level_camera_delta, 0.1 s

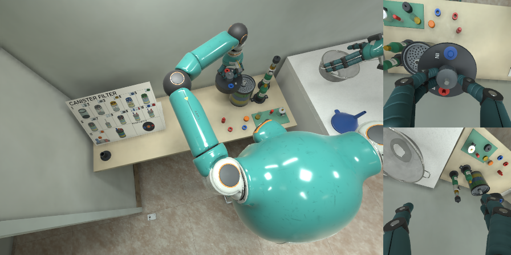R 549 621 534, -38 81 44, -76 0 -65, 126, tips 0 -75 146, 12 74 147, -12 74 147. L 124 736 563, -1 100 0, -97 -1 -23, 33, tips 0 26 145, 12 -23 147, -12 -24 146. Base. Camera 988, -8 93 37, 100 8 0

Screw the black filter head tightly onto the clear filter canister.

R500500500m500500500 L515499502500500500485t500473489i500521493m500521493 B500500500
